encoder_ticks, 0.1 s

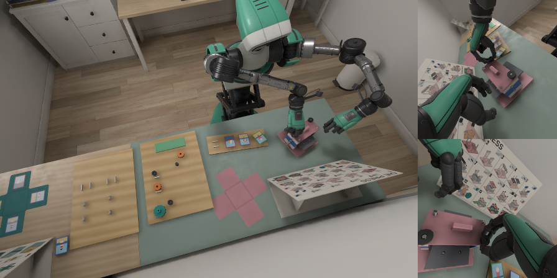R joints 143 6 -115 95 92 -69 94, 521 76 125, 0 0 -100, 99 -12 0, 18, tips 15 30 124, 25 62 125, 6 63 125, -10 40 58, -21 40 53. L joints 127 53 -107 76 136 -80 -64, 563 247 148, 0 1 -100, -11 99 1, 34, tips 16 -22 124, 24 -71 125, 6 -72 125, -10 -41 67, -21 -39 60. Torso joints 174. Base. Camera 886 -415 1021, -43 7 -90, 24 97 -4
3674,2117,740,3131,3092,1261,3112,18,15,30,124,25,62,125,6,63,125,-10,40,58,-21,40,53,3495,2656,833,2910,3592,1137,1321,34,16,-22,124,24,-71,125,6,-72,125,-10,-41,67,-21,-39,60,174,0,0,2048

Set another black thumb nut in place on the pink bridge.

3638,2012,760,2992,3147,1049,3335,3,13,39,122,23,57,124,6,60,124,-10,41,57,-21,40,52,3497,2654,834,2909,3592,1136,1324,34,16,-22,124,24,-71,125,6,-72,125,-10,-41,66,-21,-39,60,172,0,0,2048
